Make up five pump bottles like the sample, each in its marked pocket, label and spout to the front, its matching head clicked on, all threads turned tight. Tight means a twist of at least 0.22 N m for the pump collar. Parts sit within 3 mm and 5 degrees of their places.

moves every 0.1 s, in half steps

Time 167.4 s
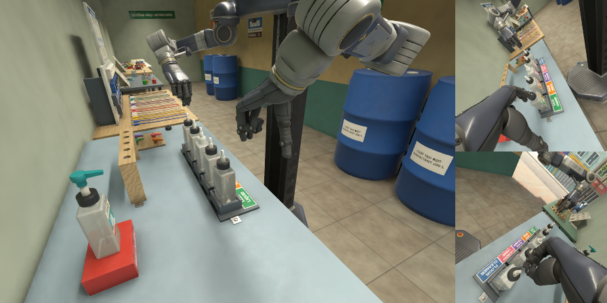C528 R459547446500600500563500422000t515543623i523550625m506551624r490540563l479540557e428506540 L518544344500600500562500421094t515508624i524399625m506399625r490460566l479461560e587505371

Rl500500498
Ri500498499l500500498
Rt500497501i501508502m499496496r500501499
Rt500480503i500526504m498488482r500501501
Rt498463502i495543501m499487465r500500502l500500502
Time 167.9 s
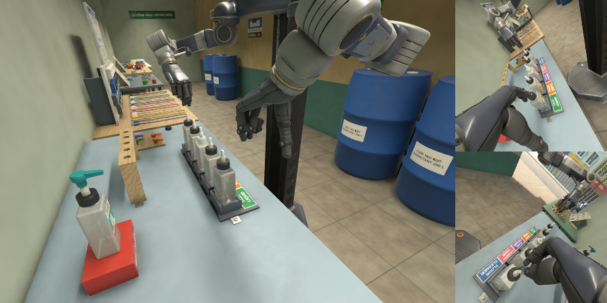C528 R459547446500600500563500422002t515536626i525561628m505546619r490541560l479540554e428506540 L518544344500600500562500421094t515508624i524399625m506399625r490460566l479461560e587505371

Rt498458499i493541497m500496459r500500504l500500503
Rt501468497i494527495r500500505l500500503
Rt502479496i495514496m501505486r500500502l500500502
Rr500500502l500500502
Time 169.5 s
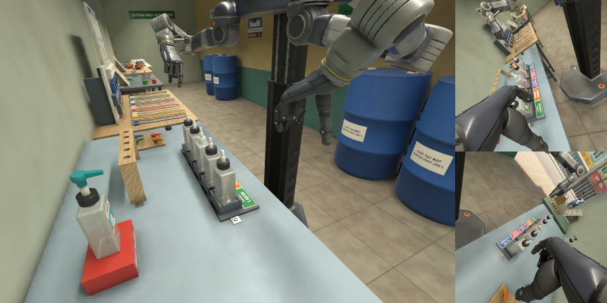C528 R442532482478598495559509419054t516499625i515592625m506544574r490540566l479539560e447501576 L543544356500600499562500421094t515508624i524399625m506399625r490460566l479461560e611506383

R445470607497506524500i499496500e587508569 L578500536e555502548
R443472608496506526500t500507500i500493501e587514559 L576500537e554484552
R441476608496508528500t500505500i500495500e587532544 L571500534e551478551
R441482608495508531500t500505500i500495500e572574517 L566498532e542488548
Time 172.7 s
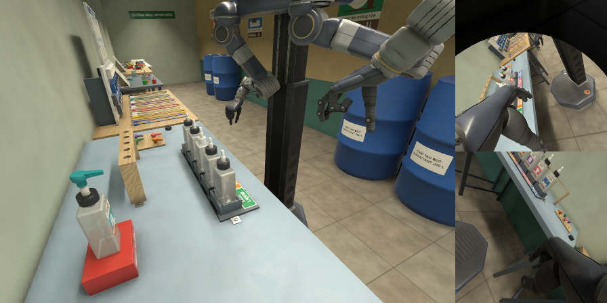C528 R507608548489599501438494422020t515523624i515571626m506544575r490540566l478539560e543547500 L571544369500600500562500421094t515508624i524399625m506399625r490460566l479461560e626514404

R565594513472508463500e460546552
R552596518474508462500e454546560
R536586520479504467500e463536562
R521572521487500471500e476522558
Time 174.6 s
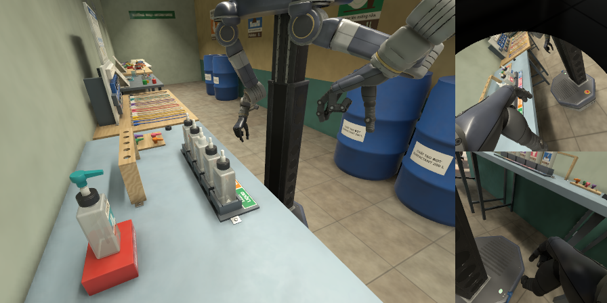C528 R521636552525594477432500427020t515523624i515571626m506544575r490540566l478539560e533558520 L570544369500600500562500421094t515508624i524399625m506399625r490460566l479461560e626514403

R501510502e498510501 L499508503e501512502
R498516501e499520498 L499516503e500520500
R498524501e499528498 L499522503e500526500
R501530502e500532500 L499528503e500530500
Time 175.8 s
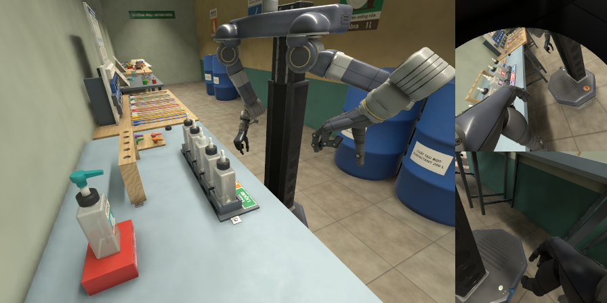C528 R521660552525594477432500427020t515523624i515571626m506544575r490540566l478539560e532579520 L570567369500600500562500421094t515508624i524399625m506399625r490460566l479461560e626536404

R501540502e500540500 L498540501e500540500
R500540500e500540500 L498538501e500540500
R498540501e500540500 L501538502e501540502
R499540503e500540500 L501538502e501540502
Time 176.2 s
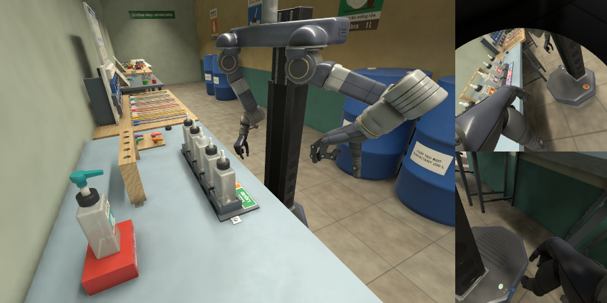C528 R521668552525594477432500427020t515523624i515571626m506544575r490540566l478539560e532588520 L570576369500600500562500421094t515508624i524399625m506399625r490460566l479461560e626544404

R501540502e500540500 L499538503e500540500
R500538500e500540500 L498536501e500540500
R500538500e500540500 L498536501e500538500
R498538501e500540500 L499538503e501538502
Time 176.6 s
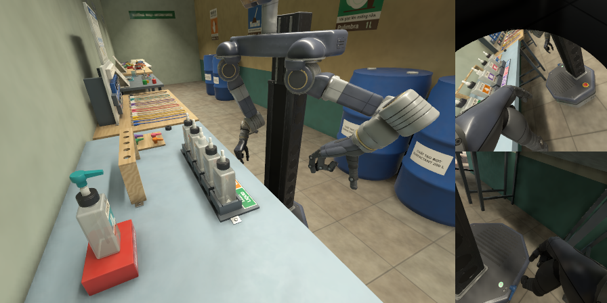C528 R522677552525594477432500427020t515523624i515571626m506544575r490540566l478539560e532596520 L570585369500600500562500421094t515508624i524399625m506399625r490460566l479461560e625553404

R498540501e500540500 L499538503e501540502
R499542503e501540502 L499540503e501542502
R501542502e501540502 L498540501e500542500
R500540500e500540500 L498540501e500540500
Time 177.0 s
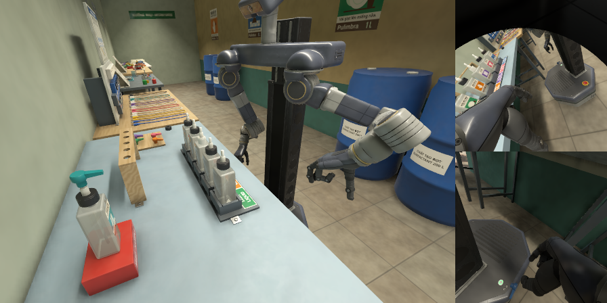C528 R521686553525594477432500427020t515523624i515571626m506544575r490540566l478539560e532605521 L570594369500600500562500421094t515508624i524399625m506399625r490460566l479461560e625562404

R500538500e499540498 L501538502e501538502
R498538501e500540500 L501536502e503538501
R499542503e501540502 L499538503e500540500
R501540502e500540500 L498538501e500540500
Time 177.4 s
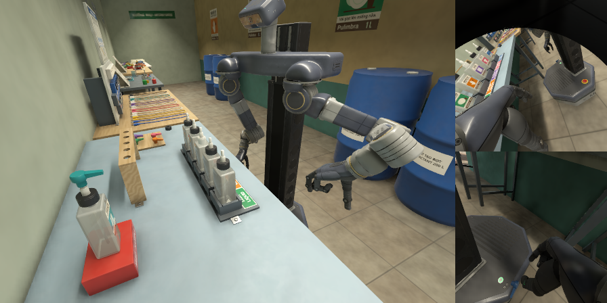C528 R521695553525594477432500427020t515523624i515571626m506544575r490540566l478539560e532614520 L570602369500600500562500421094t515508624i524399625m506399625r490460566l479461560e626570404

R500540500e500540500 L498540501e500540500
R500538500e500540500 L499538503e500540500
R500540500e500540500 L499538503e501540502
R500540500e500540500 L501536502e500540500
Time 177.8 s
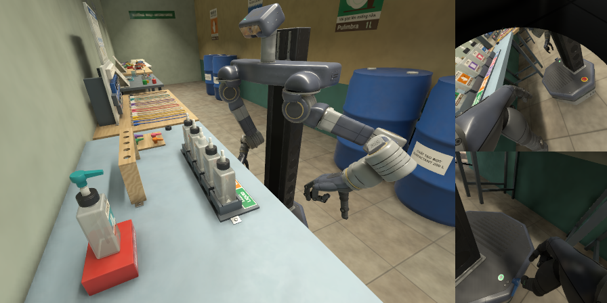C528 R522703552525594477432500427020t515523624i515571626m506544575r490540566l478539560e532622520 L570611369500600500562500421094t515508624i524399625m506399625r490460566l479461560e626579404

R498542501e501540502 L500540500e500540500
R499540503e500540500 L498538501e500540500
R501538502e500540500 L499538503e500540500
R500540500e500540500 L499538503e501540502
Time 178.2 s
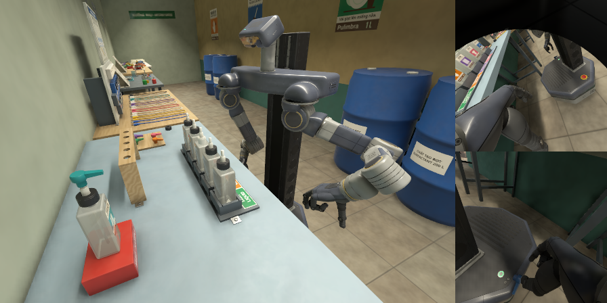C528 R521711553525594477432500427020t515523624i515571626m506544575r490540566l478539560e532631520 L570618369500600500562500421094t515508624i524399625m506399625r490460566l479461560e625588404

R500540500e500540500 L501538502e501540502
R498540501e500540500 L500538500e500540500
R498538501e500540500 L498536501e500538500
R500534500e501540497 L498532501e502536499
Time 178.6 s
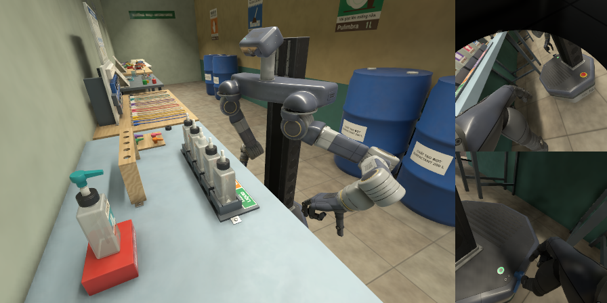C528 R521720552525594477432500427020t515523624i515571626m506544575r490540566l478539560e532640520 L570628369500600500562500421094t515508624i524399625m506399625r490460566l479461560e626596404

R500526500e501538496 L499526503e501530497
R501518502e501526497 L499518503e502522499
R501512502e500512500 L498508501e500512500
L500502500
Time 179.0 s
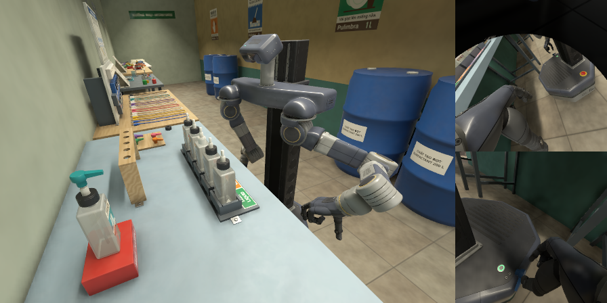C528 R522723553525594477432500427020t515523624i515571626m506544575r490540566l478539560e533645520 L570631369500600500562500421094t515508624i524399625m506399625r490460566l479461560e626601403

hold
hold
R502508499497504499500
R504516499496508499500
R506522498494510500500
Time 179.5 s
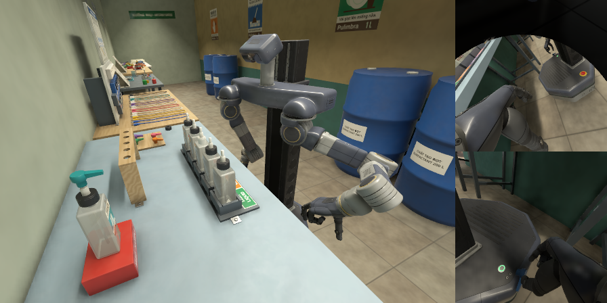C528 R522725552525594474430499429020t515523624i515571626m506544575r490540566l478539560e532646521 L570631369500600500562500421094t515508624i524399625m506399625r490460566l479461560e626601403

R506524498494510500500
R506528494496508499500
R508530491
R506528492
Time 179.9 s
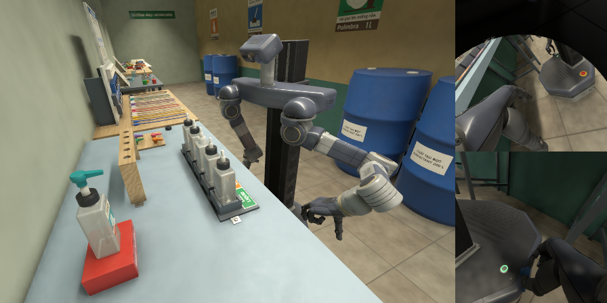C528 R523730551523592470426497433020t515523624i515571626m506544575r490540566l478539560e532646524 L570631369500600500562500421094t515508624i524399625m506399625r490460566l479461560e626601403

R506524492
R505520494
R501514497
hold
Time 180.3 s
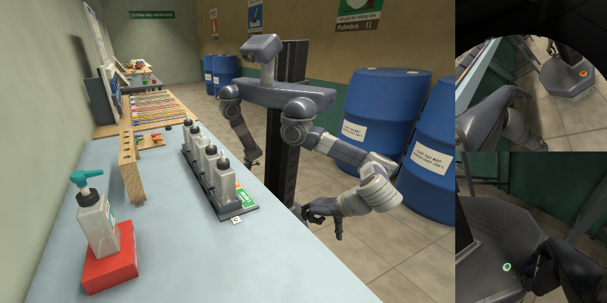C528 R525735549523593470426497433020t515523624i515571626m506544575r490540566l478539560e531646525 L570631369500600500562500421094t515508624i524399625m506399625r490460566l479461560e626601403

R500502500
hold
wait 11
R498498501501502496500
R495494504501504491500
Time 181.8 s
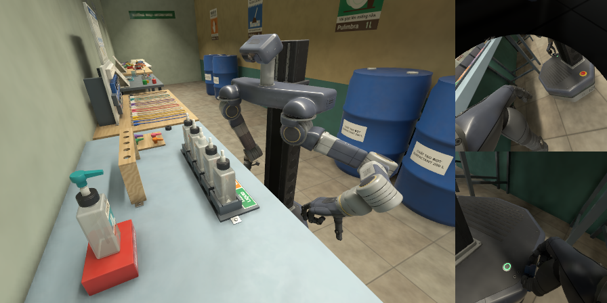C528 R525735549524592470426498433020t515523624i515571626m506544575r490540566l478539560e531646525 L570631369500600500562500421094t515508624i524399625m506399625r490460566l479461560e626601403

R493494504502506487500
R493496504503508482500
R491498505503508482500
R491500505503506484500
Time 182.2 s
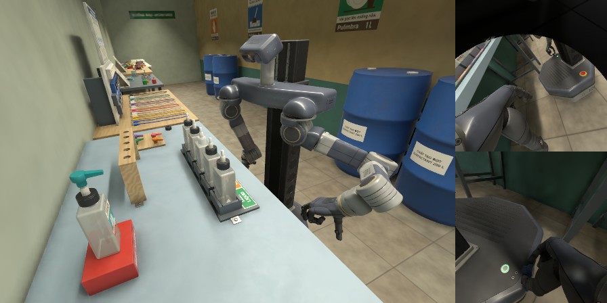C528 R523734550534589471422509438020t515523624i515571626m506544575r490540566l478539560e530647523 L570631369500600500562500421094t515508624i524399625m506399625r490460566l479461560e626601403

R493504504502506487500
R495506504501506489500
hold
hold
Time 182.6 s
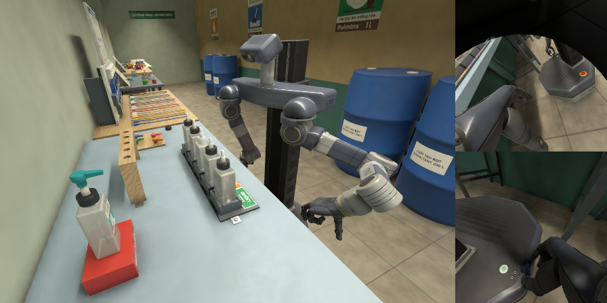C528 R522734551539587471421515440020t515523624i515571626m506544575r490540566l478539560e529647523 L570631369500600500562500421094t515508624i524399625m506399625r490460566l479461560e626601403

R500500500499500498500
hold
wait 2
Rt500505500i500493500
hold
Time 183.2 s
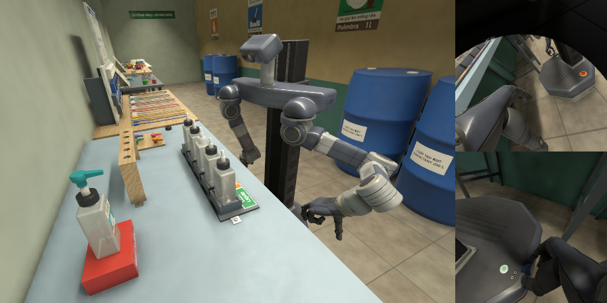C528 R522734551540587470421515440019t515523624i515571626m506544575r490540566l478539560e529647523 L570631369500600500562500421094t515508624i524399625m506399625r490460566l479461560e626601403

Rt500505500i501493499
Rt500504500i501493499
Rt500504500i501494500
Rt500502499i500497499m500500499r500500499l501500499
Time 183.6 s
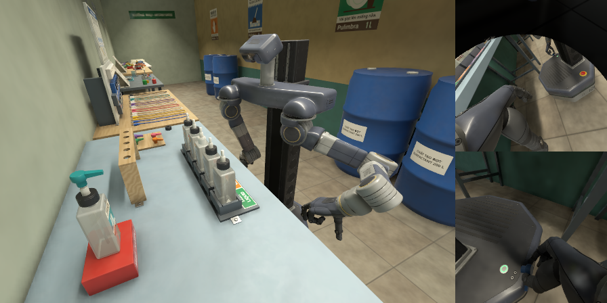C528 R522734551540587470421515440011t515528625i516563626m506544575r490540566l478539560e529647523 L570631369500600500562500421094t515508624i524399625m506399625r490460566l479461560e626601403

Rt500507498i501493498m500500497r500500497l501500498
R501502502t500510497i501491496l501500497
Rt501510497i501491497m500500497r500500497
Rt500511497i501490497m500500497r500500497l501500497
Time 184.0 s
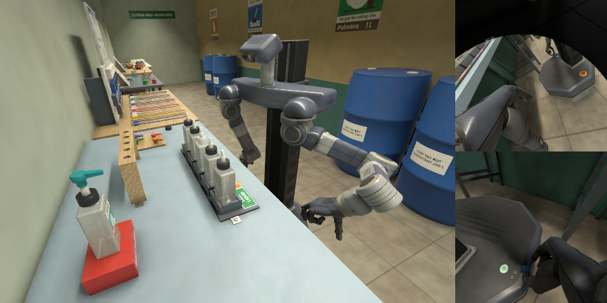C528 R522735551540587470421515440009t515529624i516562625m506544572r490540564l479539557e529647523 L570631369500600500562500421094t515508624i524399625m506399625r490460566l479461560e626601403

Rm500500497r500500497
Ri502489497m500500497r500500497l500500498
R500498500m500500497r500500497l500500498
R500496500t501511498m500500497l500500498
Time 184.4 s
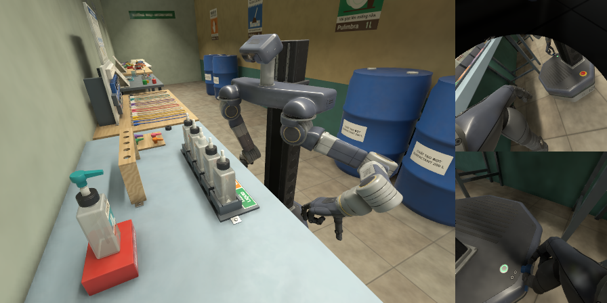C528 R523734551540587470421515440009t515529624i516562625m507544568r490540560l479539555e529647523 L570631369500600500562500421094t515508624i524399625m506399625r490460566l479461560e626601403

R500492500m500500497r500501497l500501498
R500488500
R501484497t501512497m500500497l500501499
R503478497m500501498r499501499l500501499e498502482
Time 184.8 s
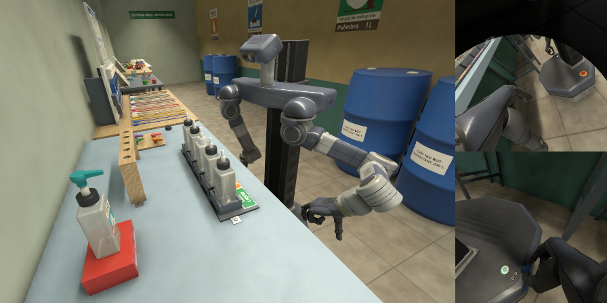C528 R523732551539587470421515440009t515529624i516562625m507544565r491541557l479540552e529647521 L570631369500600500562500421094t515508624i524399625m506399625r490460566l479461560e626601403

R503476497
R501478497
R501484497t502512497m500500499r500502499l500501499
hold
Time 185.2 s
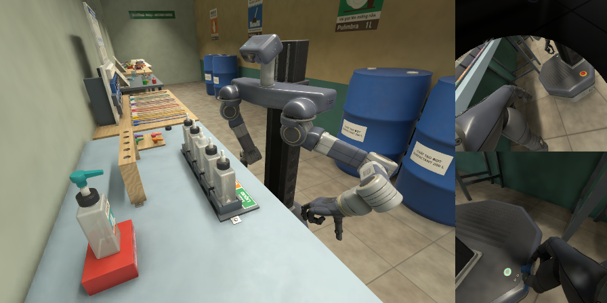C528 R523727550540587471421515440010t515529624i516562625m507545563r490542556l478541551e529647518 L570631369500600500562500421094t515508624i524399625m506399625r490460566l479461560e626601403

hold
hold
hold
R501494502e498492501 L499492503e501492502
R501486502e498484501 L499484503e501484502
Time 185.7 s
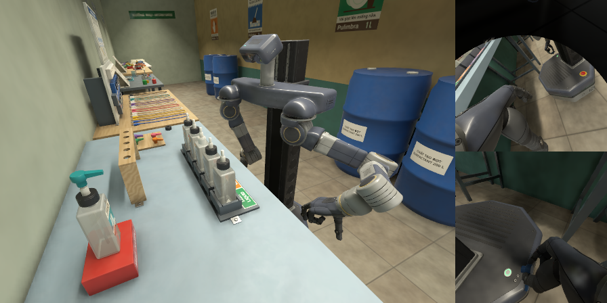C528 R523726550540587470421515440009t515529624i516562625m507545562r490543556l478542551e529646518 L570631369500600500562500421094t515508624i524399625m506399625r490460566l479461560e626601403

R500480500e500478500 L500478500e501478502
R498474501e500472500 L500472500e500472500
R500464500e500464500 L499464503e500464500
R500458500e499458498 L499458503e501460502
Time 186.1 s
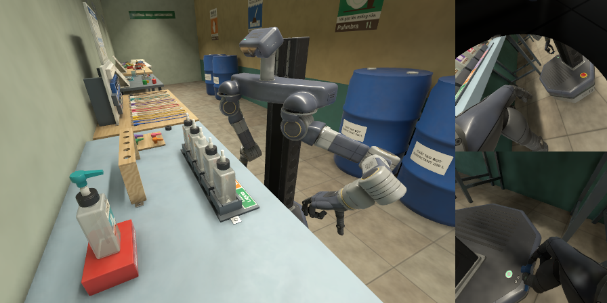C528 R523721550540587470421515440009t515529624i516562625m507545562r490543556l478542551e529640518 L570626369500600500562500421094t515508624i524399625m506399625r490460566l479461560e626595403

R500454500e501456497 L499452503e500456500
R498448501e503456497 L500446500e499454498
R500450500e501458497 L500448500e499454498
R500456500e499458498 L498454501e500456500
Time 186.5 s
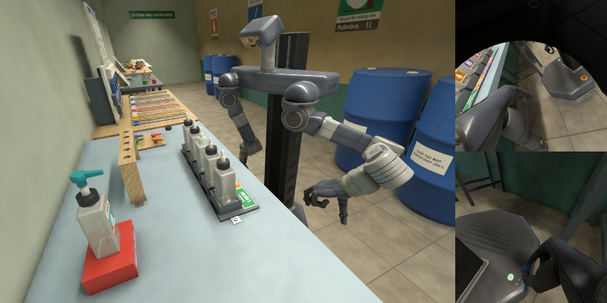C528 R523709550540587471421515440009t515529624i516562625m507545562r490543556l478542551e530631517 L570614369500600500562500421094t515508624i524399625m506399625r490460566l479461560e626585403

R499460503e500458500 L499458503e501458502
R499460503e500458500 L499458503e501460502
R500458500e500458500 L499456503e501460502
R500456500e499458498 L499456503e500458500
